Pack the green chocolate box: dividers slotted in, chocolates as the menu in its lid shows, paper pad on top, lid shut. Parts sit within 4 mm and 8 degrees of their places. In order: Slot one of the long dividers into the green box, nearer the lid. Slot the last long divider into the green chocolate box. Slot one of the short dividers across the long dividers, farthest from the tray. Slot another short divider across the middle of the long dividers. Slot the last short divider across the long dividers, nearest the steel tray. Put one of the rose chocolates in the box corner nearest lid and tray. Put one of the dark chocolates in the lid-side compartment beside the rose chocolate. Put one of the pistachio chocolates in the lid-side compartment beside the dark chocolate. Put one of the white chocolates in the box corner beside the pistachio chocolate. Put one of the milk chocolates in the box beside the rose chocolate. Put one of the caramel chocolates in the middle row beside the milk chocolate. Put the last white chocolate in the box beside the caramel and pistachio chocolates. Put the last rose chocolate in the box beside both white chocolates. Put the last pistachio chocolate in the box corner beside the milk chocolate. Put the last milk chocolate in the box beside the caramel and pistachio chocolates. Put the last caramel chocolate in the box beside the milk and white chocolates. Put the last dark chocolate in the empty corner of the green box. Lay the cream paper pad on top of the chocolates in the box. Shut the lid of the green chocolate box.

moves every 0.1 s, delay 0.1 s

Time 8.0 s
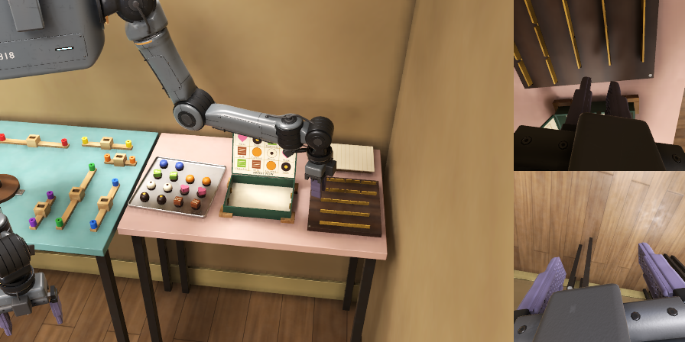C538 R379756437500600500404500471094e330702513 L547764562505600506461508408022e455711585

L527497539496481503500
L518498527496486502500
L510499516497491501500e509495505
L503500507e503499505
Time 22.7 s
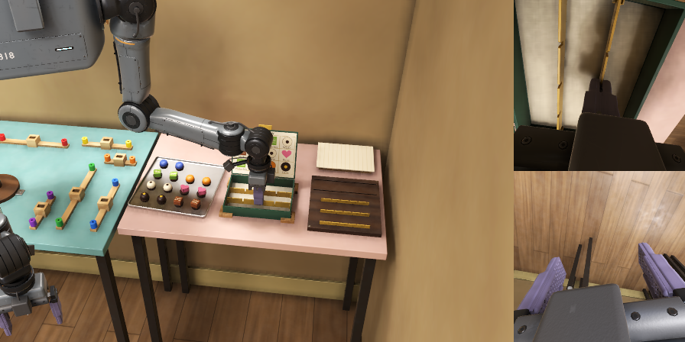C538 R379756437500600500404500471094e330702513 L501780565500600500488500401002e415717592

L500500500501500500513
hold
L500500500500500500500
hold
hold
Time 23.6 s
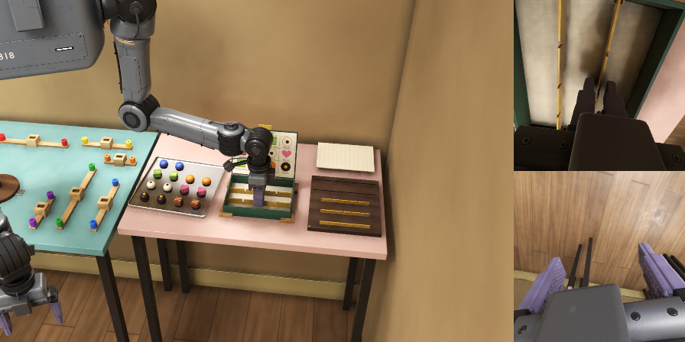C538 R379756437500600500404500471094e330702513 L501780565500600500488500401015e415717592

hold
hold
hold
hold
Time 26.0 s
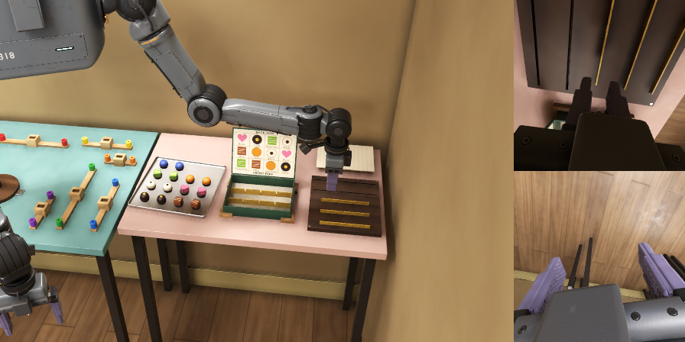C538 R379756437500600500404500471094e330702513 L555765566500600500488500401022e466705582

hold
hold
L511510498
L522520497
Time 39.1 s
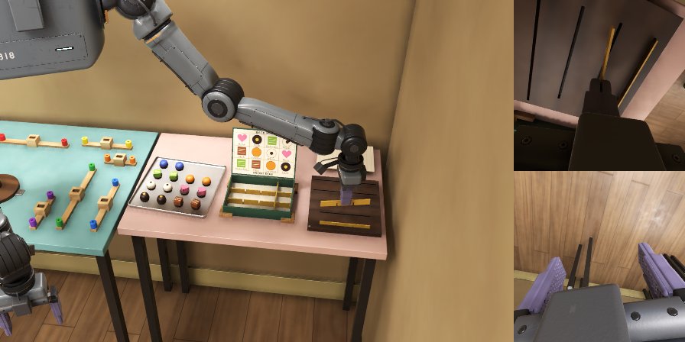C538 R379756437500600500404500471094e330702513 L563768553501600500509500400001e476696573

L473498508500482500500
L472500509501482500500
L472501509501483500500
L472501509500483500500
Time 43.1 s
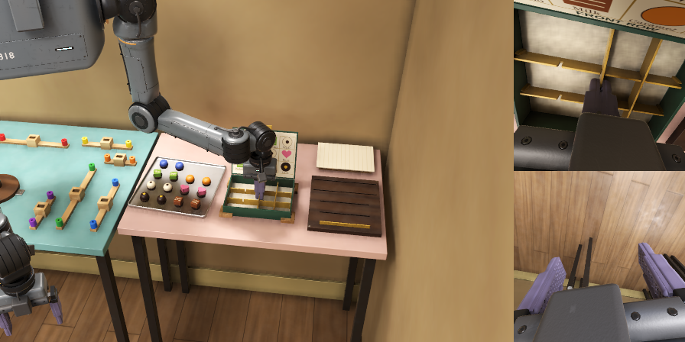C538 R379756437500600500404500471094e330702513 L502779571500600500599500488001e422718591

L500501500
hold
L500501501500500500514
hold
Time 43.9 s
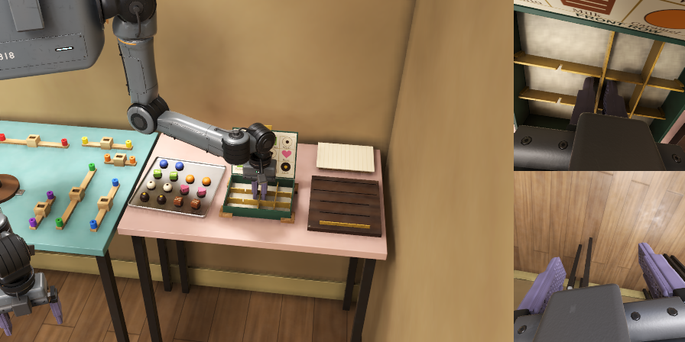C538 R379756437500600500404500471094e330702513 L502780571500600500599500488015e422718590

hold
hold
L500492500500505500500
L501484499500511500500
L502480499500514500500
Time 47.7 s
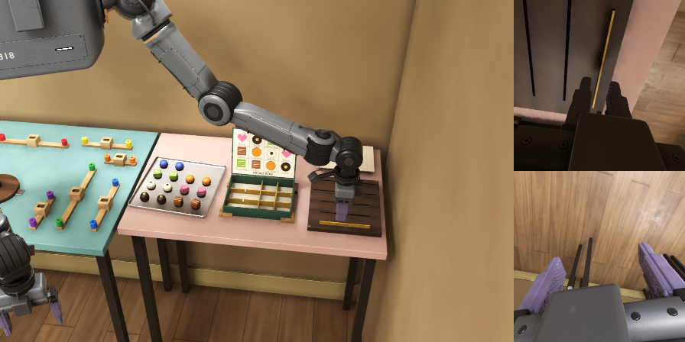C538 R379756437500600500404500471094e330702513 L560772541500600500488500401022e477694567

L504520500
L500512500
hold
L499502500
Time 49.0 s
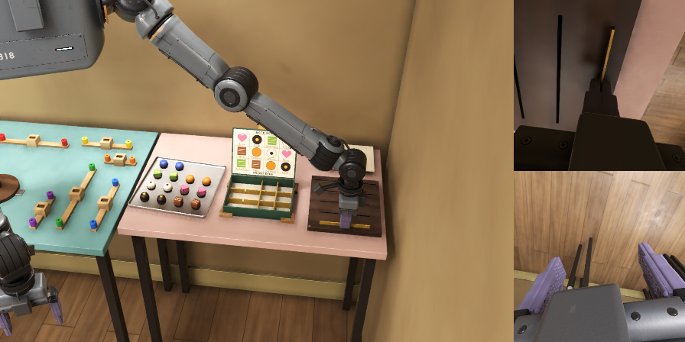C538 R379756437500600500404500471094e330702513 L562780540500600500488500401001e486683565

L500480500500496500500
L498474501500490500500
L496472502500484500500
L487479506500482500500
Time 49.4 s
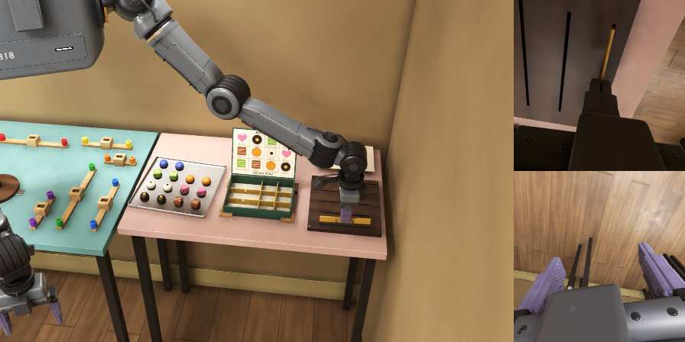C538 R379756437500600500404500471094e330702513 L562773540500600500495500400001e480690566

L478488510501482500500
L470496513501482500500
L468499514501482500500
L468501515501482500500
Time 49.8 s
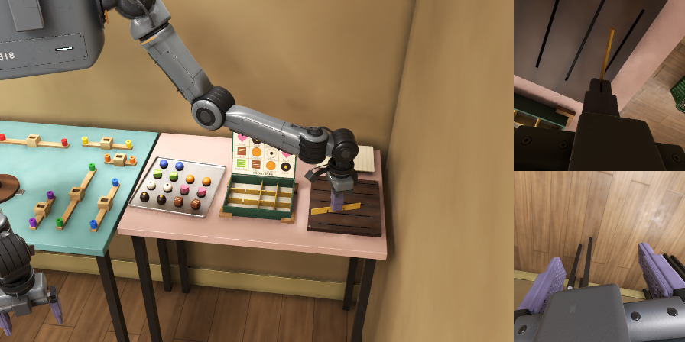C538 R379756437500600500404500471094e330702512 L554766544501600501522500403001e469701569

L468501515500482500500
L467501515500482500500
L467501515501482500500
L468501515501482500500
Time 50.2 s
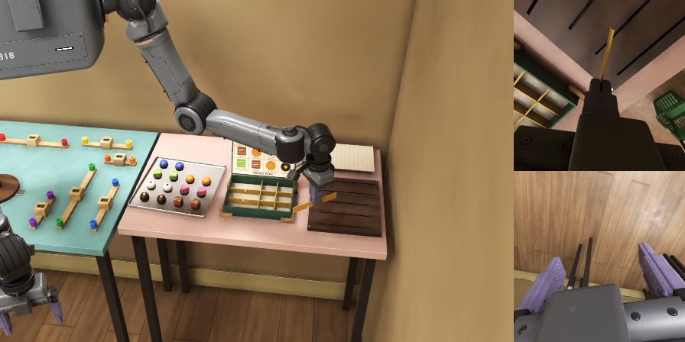C538 R379756437500600500404500471094e330702512 L539766551501600501548500412001e456710578

L468500515500482500500
L468500515500482500500
L468501514501483500500
L468501514501483500500
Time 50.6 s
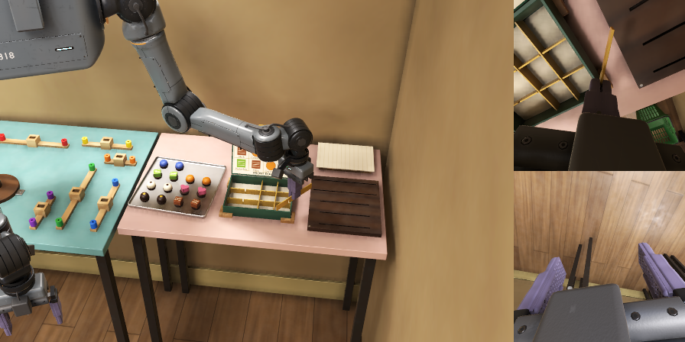C538 R379756437500600500404500471094e330702512 L525766557502600502570500429001e446714589

L468500515500482500500
L468500515500482500500
L468501515501482501500
L468501515501482501500
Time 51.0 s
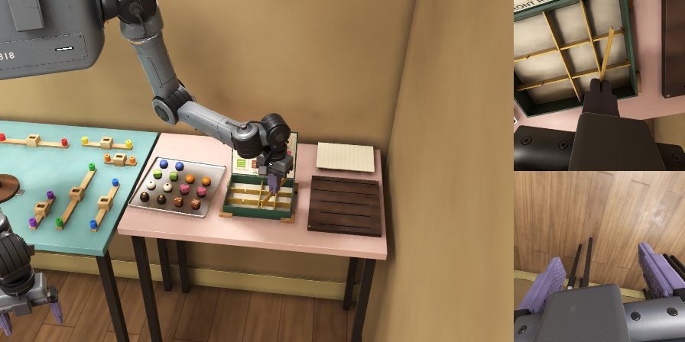C538 R379756437500600500404500471094e330702512 L511766563502600503587500450001e437715601

L468500515500483500500
L468500514500483500500e476496523
L470501513500484500500
L478506510500488500500
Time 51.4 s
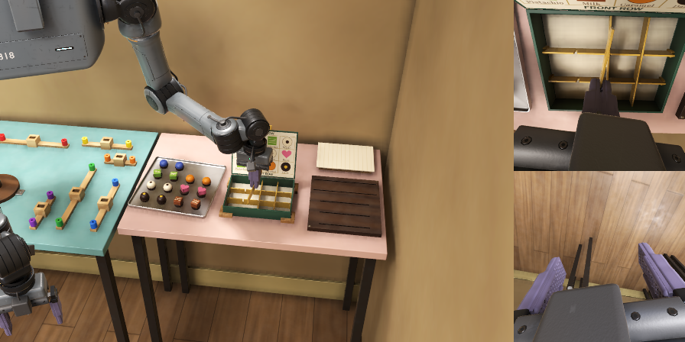C538 R379756437500600500404500471094e330702512 L496766570501600504597500476001e429714613

L488510506501493500500
L496508502
L499503500
L500500500500500500500
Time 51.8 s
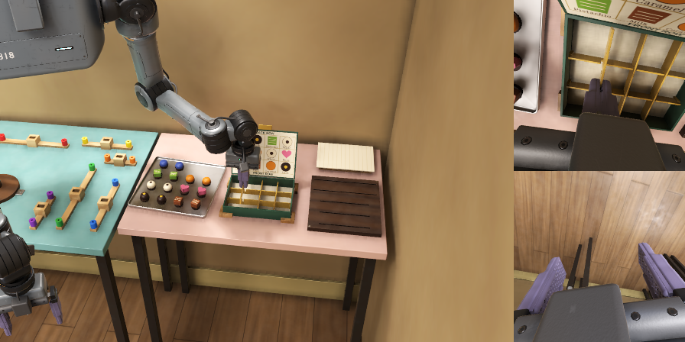C538 R379756437500600500404500471094e330702513 L490769573500600504599500488001e423714615

hold
hold
L500503500
L500506500
L500507499
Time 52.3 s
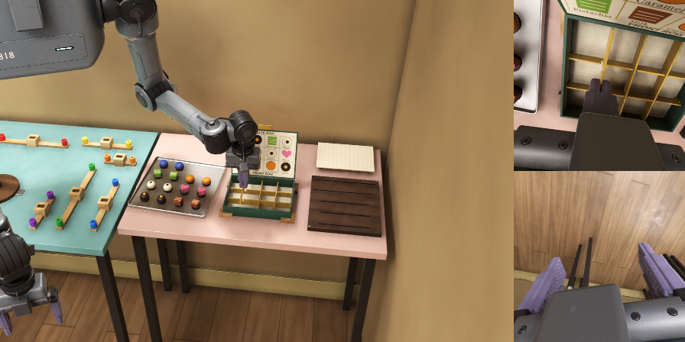C538 R379756437500600500404500471094e330702513 L490770573501600504599500488001e422714614

L500505499
L501502499
L500501498
L500503498
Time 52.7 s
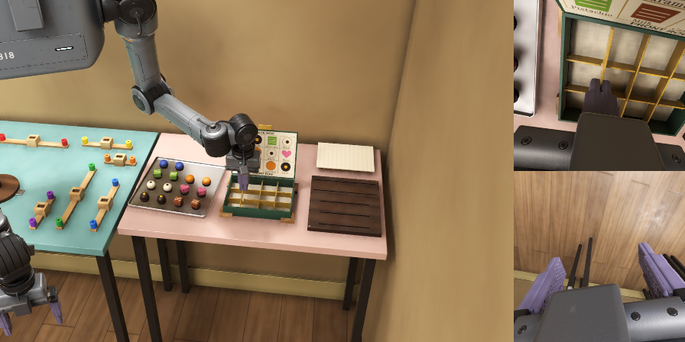C538 R379756437500600500404500471094e330702513 L490772572500600504599500488001e421715611

L500505499
L500507500498500500500
L500508500497500500500
L500510500497500500500
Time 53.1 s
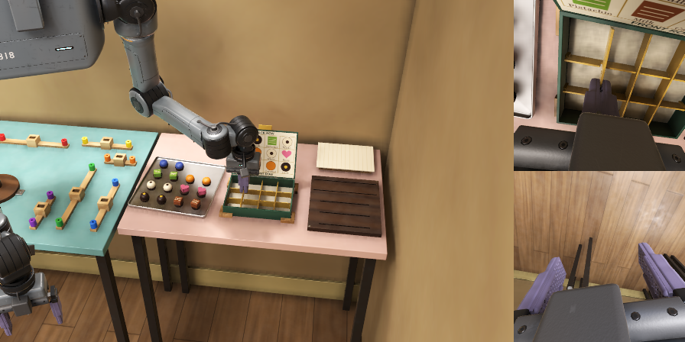C538 R379756437500600500404500471094e330702513 L490774572501600503599500488001e418715607

L500511501498500500500
L500511500
L500510500
L499507500
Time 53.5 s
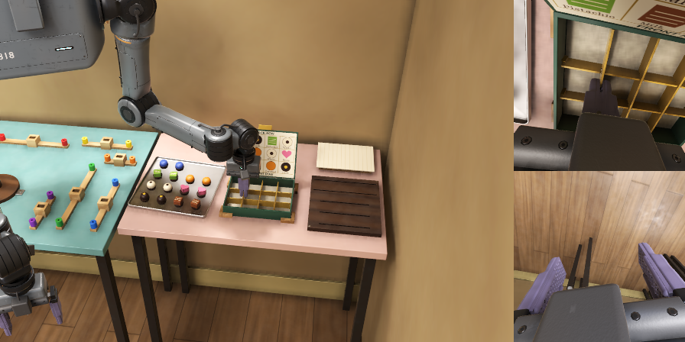C538 R379756437500600500404500471094e330702513 L490778572500600500599500488001e413717597

L499503500500500500500
hold
hold
L500501500500500500514
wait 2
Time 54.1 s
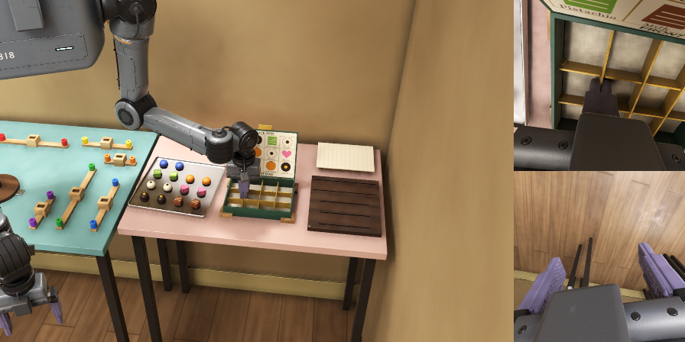C538 R379756437500600500404500471094e330702513 L490780572500600500599500488001e412717594

hold
hold
hold
hold
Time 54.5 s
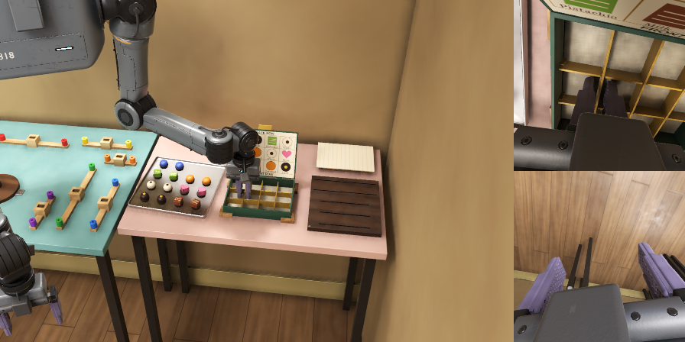C538 R379756437500600500404500471094e330702513 L490780572500600500599500488015e412717594

hold
L500485501
L501470501
L501460502e526491557
L500456500500500501519
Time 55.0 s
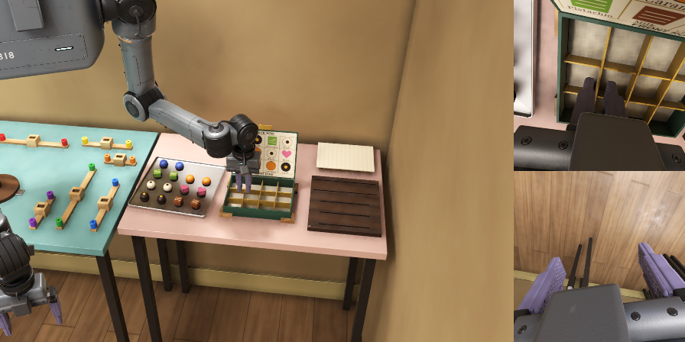C538 R379756437500600500404500471094e330702512 L490772572501600500599499488015e416716604

L498462499
L499471499
L499485499
L500495500
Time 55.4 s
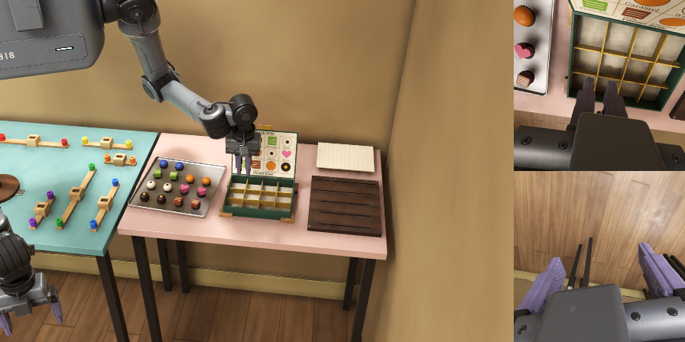C538 R379756437500600500404500471094e330702513 L490757572500600500599500488021e427711622

hold
L500500500
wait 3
B500499502
B501498504
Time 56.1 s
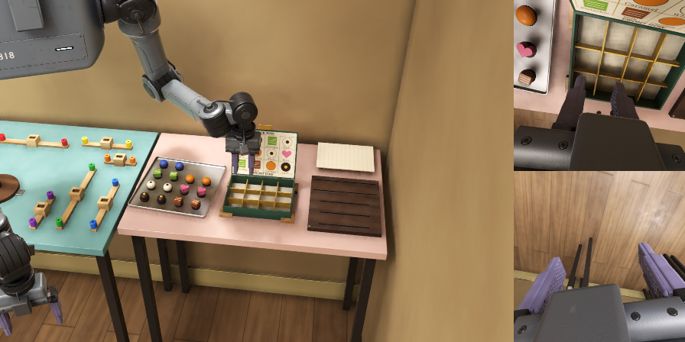C538 R379756437500600500404500471094e330702513 L490756572500600500599500488034e427710623

B502498506
B502497508
B502496510
B502496511
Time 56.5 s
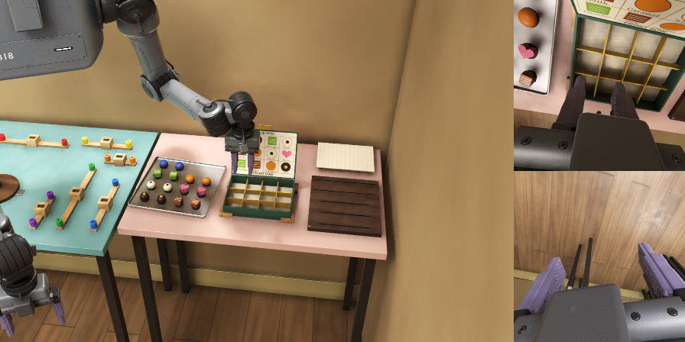C538 R381756436500600500405500469094e331702511 L489756573500600500599500490034e426710623

B503496512
B503495514
B503494515
B503494516
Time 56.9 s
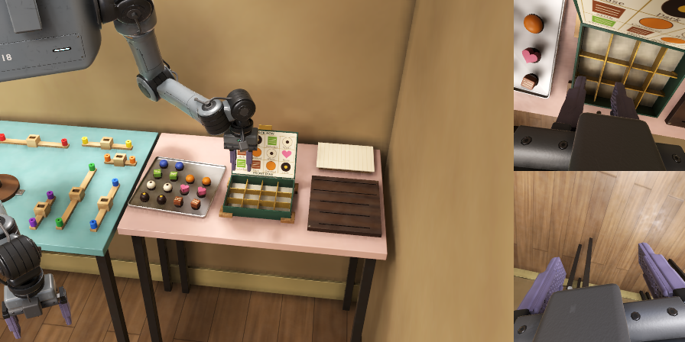C538 R385756435500600500406500466094e332702508 L488756577500600500600500493034e422710624

B504494517
B504494517
B504493517
B504493517
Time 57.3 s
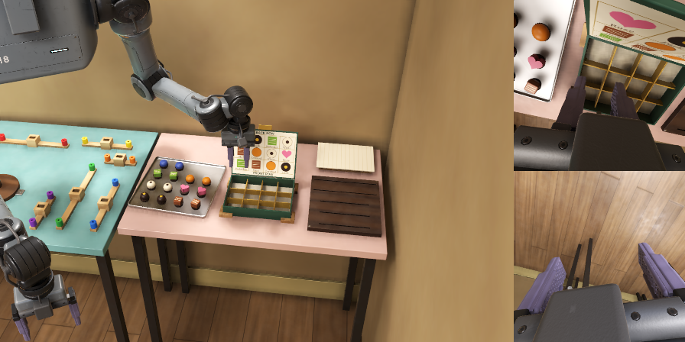C538 R390756434500600500408500461094e333702505 L486756581500600500600500498034e418710625

B503494517
B503494516
B503494515
B503495514
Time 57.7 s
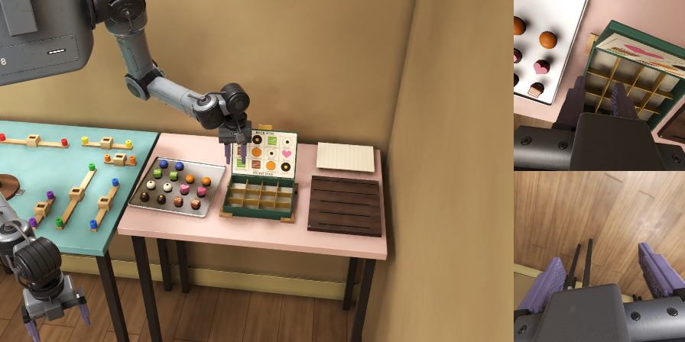C538 R396756434500600500410500456094e335702501 L483756585500600500600500504034e413710625

B503495513
B503496511
B502497509
B502497508
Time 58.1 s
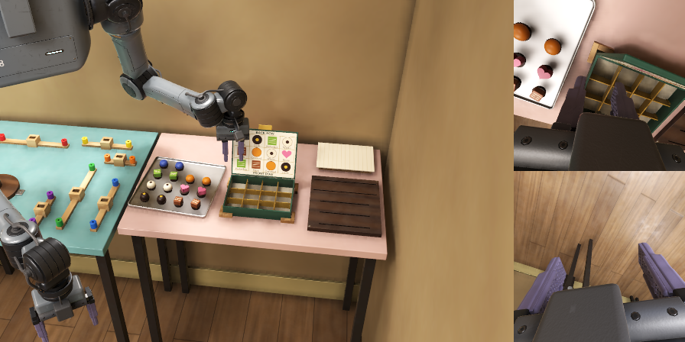C538 R400756434500600500412500453094e337702498 L481756588500600500600500508034e410710625

B501497506
B501498504
hold
hold
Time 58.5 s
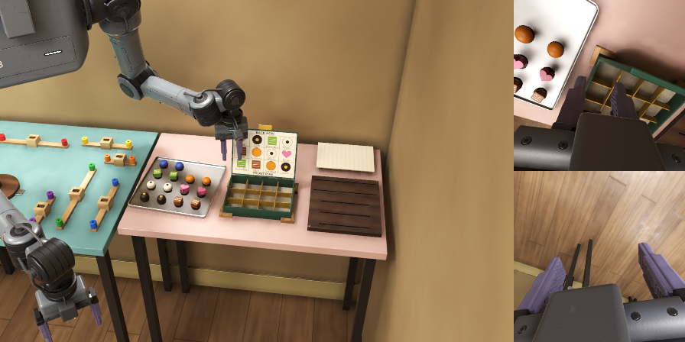C538 R401756433500600500413500451094e337702497 L480757589500600500600500509034e408710625

B500500501
hold
B500499502
B501499503
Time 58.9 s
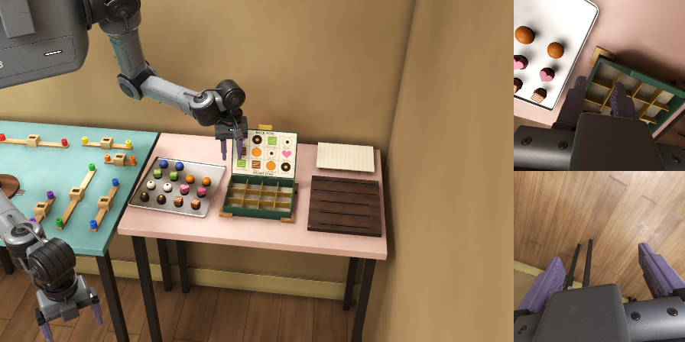C538 R402756433500600500413500451094e338702497 L480756590500600500600500510034e408710626

B501499503
B501499503
B501498504
B501498505
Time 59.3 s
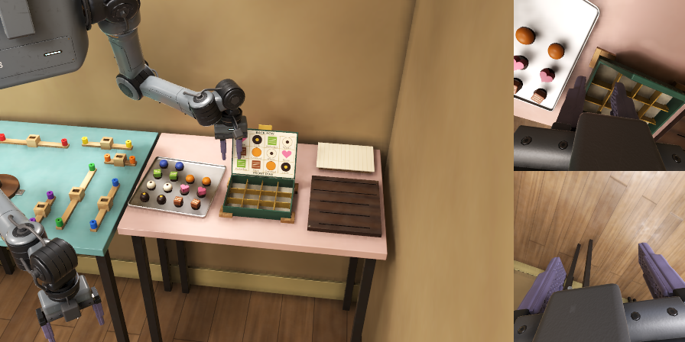C538 R403756433500600500413500450094e338702496 L480756590500600500599500511034e407710626

B501498505
B501498505
B501498506
B501498507
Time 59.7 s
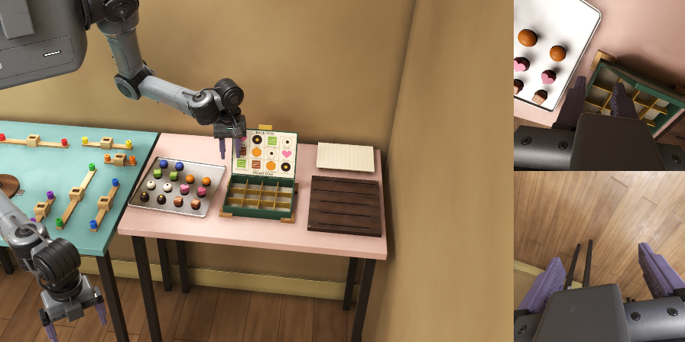C538 R404756433500600500414500449094e339702495 L479756591500600500599500512034e406710625

B501497507
B502497507
B502497508
B502497508
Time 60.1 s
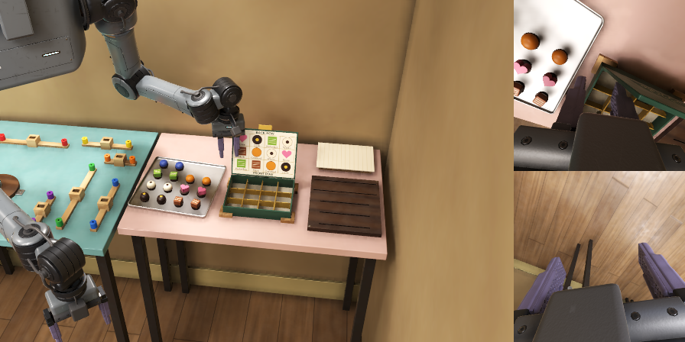C538 R407756433500600500415500447094e339702494 L478756593500600500599500514034e404710626

B502497508
B502497508
B501497509
B501497509
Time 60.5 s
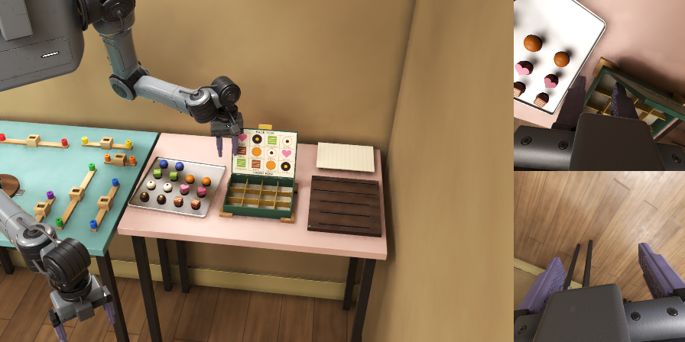C538 R409756433500600500417500445094e341702492 L477756594500600500599500516034e402711625

B502497509
B502496509
B502496509
B502497508
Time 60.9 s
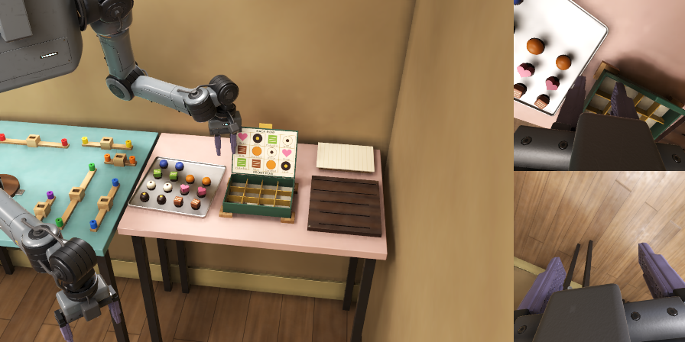C538 R412756433500600500418500443094e342702490 L475756596500600500598500519034e399711625

B502497508
B502497509
B502497509
B502497508
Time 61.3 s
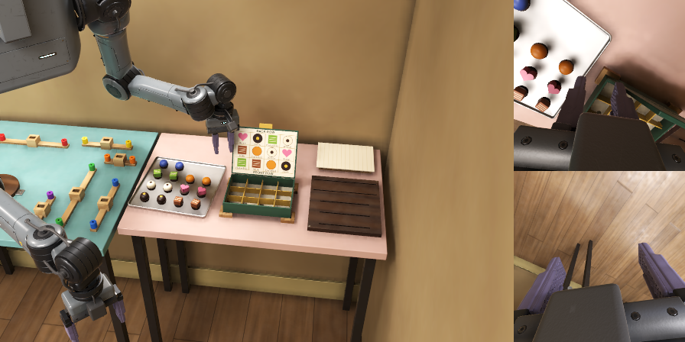C538 R415756434500600500420500440094e343702489 L473756599500600500598500522034e397710625

B502497508
B502497508
B501497507
B501497507
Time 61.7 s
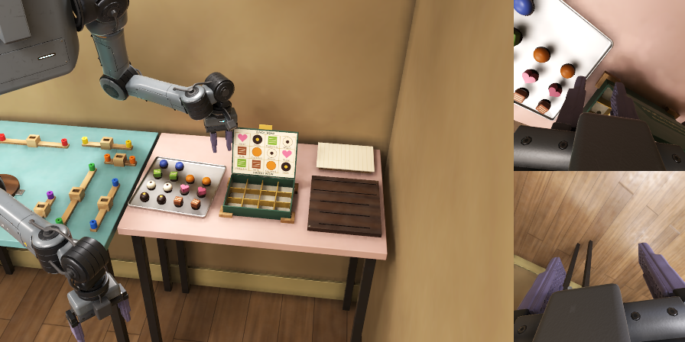C538 R418756434500600500421500438094e345702487 L472756600500600500597500524034e395710625

B502497507
B502498507
B501498506
B501498505
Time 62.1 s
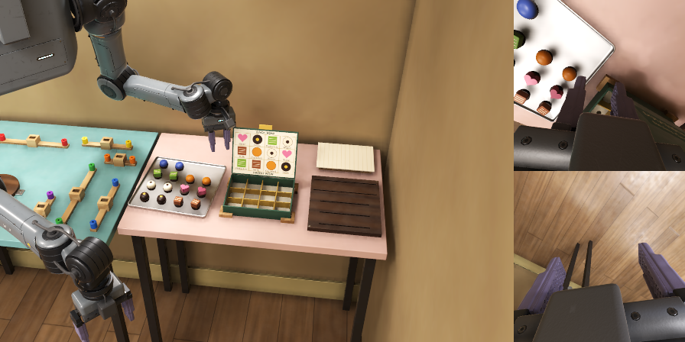C538 R420756434500600500423500437094e346702486 L470756602500600500596500526034e393710625

B501498505
B501498505
B501498504
B501499503
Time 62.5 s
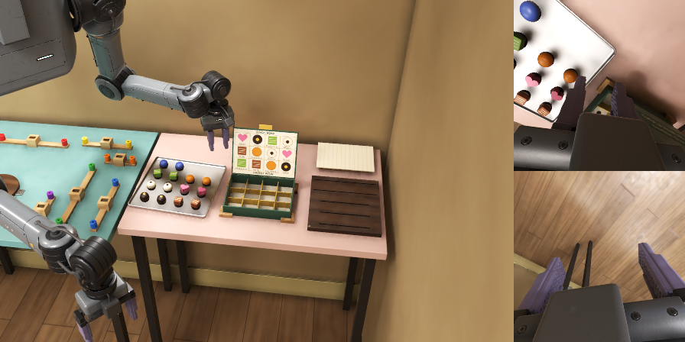C538 R422756435500600500424500435094e346702485 L469756603500600500596500528034e392710625

B501499503
B500499503
hold
hold
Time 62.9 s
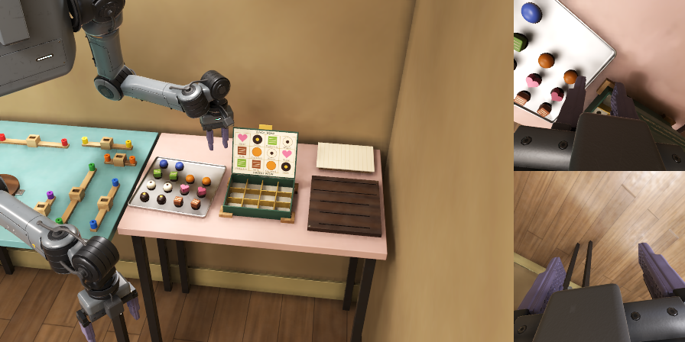C538 R423756435500600500424500435094e347702484 L469756603500600500596500529034e391710624

B500500501
B501498504
B503495513
B506490526
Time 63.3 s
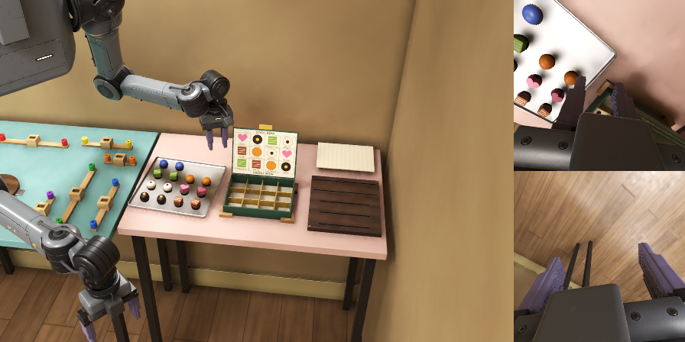C538 R423756435500600500425500434094e347702484 L468756604500600500596500529034e390710624

B509485539
B512481550
B514478560
B516476567
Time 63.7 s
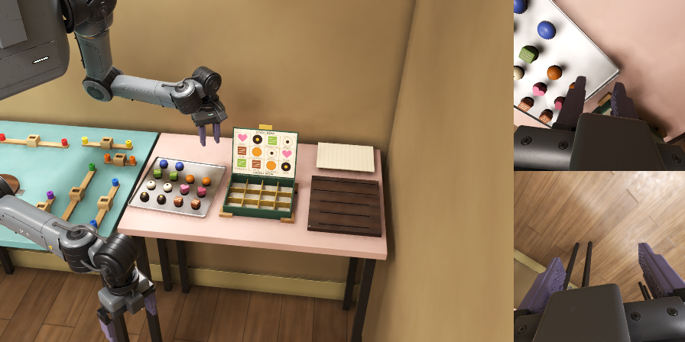C538 R434756437500600500432500426094e353702478 L461756610500600500592500540034e381710622

B517474571
B518473574
B518473575
B517474572
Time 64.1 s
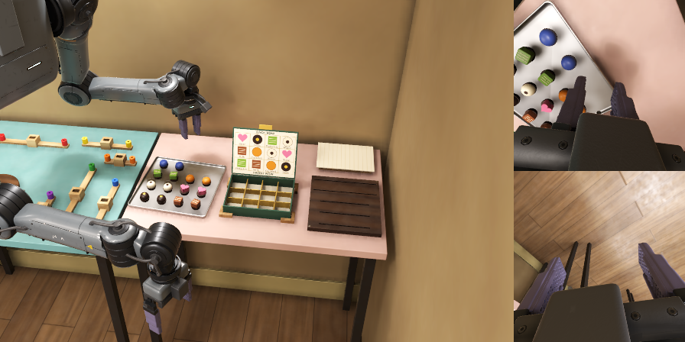C538 R455756446500600500450500414094e368702468 L444756620500600500581500559034e364710615

B516475567
B514478560
B512481551
B509485541
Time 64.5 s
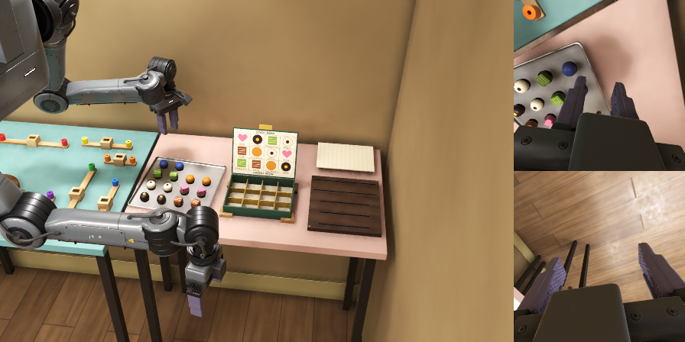C538 R473756458500600500469500405094e383702462 L426757626500600500567500574034e349711604

B506489529
B504494516
hold
hold
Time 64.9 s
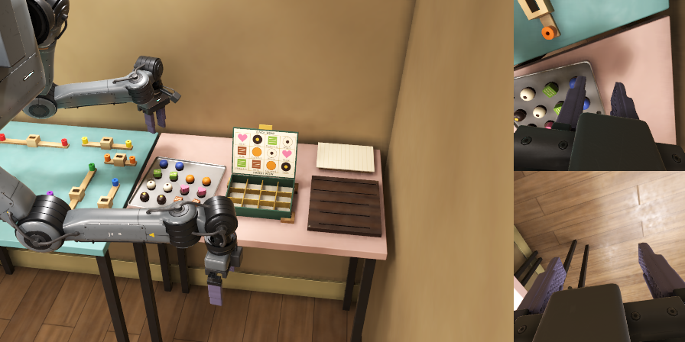C538 R480756465500600500478500402094e390702460 L417757628500600500560500580034e343711599

hold
hold
hold
hold
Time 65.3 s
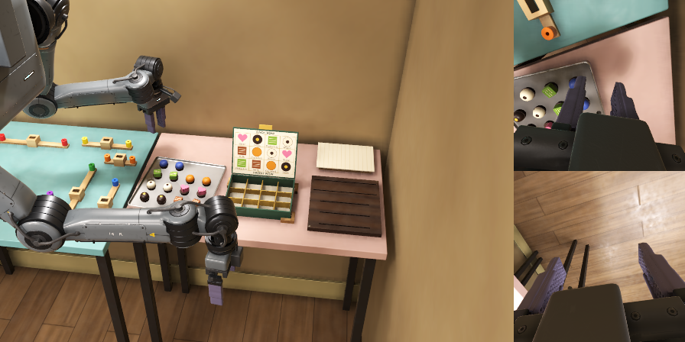C538 R480756465500600500478500403094e390702460 L418756628500600500560500580034e343710599

hold
R500502500 L500502500
R500508500e500508500 L500508500e500508500
R500516500e500517500 L500516500e500517501
R499521500e500522500 L500520500e500521501
